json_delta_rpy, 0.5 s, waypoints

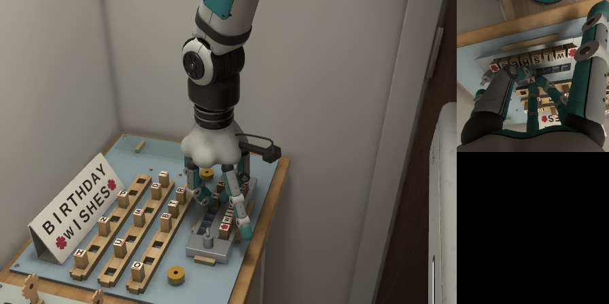R 464 -192 42, 0 0 -100, 90 44 0, 11, tips 0 -13 146, 106 -35 135, 7 10 145, -9 12 146, -102 -33 138. Base. Camera 234 445 597, 25 -78 -57, -95 -31 0

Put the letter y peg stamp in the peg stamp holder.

{"arm": {"position": {"x": -0.1, "y": -0.2, "z": -0.1}, "grip": 0.09, "thumb": {"thumb_x": 0.0, "thumb_y": -1.2, "thumb_z": 0.0}, "index": {"index_x": 0.1, "index_y": -0.1, "index_z": 0.1}, "middle": {"middle_x": 0.2, "middle_y": 0.8, "middle_z": -0.2}, "ring": {"ring_x": -0.4, "ring_y": 1.1, "ring_z": 0.1}, "little": {"little_x": -0.1, "little_y": 0.0, "little_z": -0.1}}, "base": {"forward": 0.0, "left": 0.1, "turn_left": 0.0}}
